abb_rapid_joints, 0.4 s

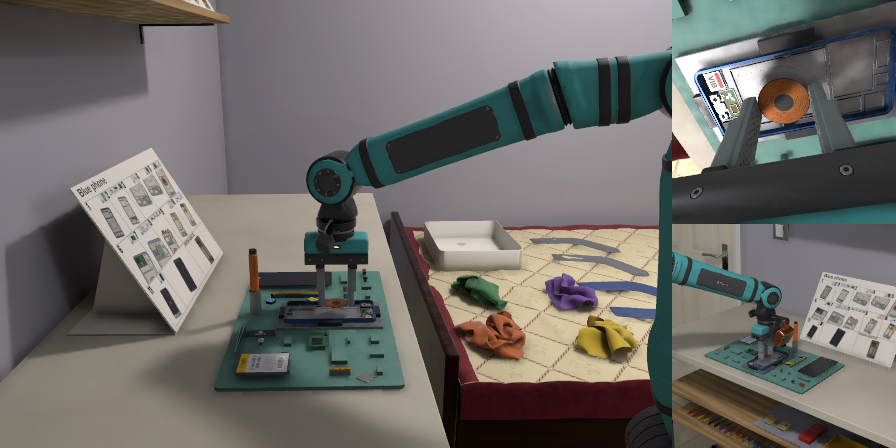R joints 14 0 112 0 68 70, 621 -142 845, 1 0 -100, 100 9 1, 41. Base. Camera 538 821 1274, 8 -95 -29, -100 -8 -1
MoveAbsJ [14.4,0.3,111.7,0.3,67.5,70.2], vmax, fine, tool0;
g_MoveTo 41.1;
Set_base [0.0,0.0,0.0];

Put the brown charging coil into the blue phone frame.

MoveAbsJ [14.3,0.5,112.1,0.1,66.8,70.4], vmax, fine, tool0;
g_MoveTo 39.0;
Set_base [0.0,0.1,0.0];
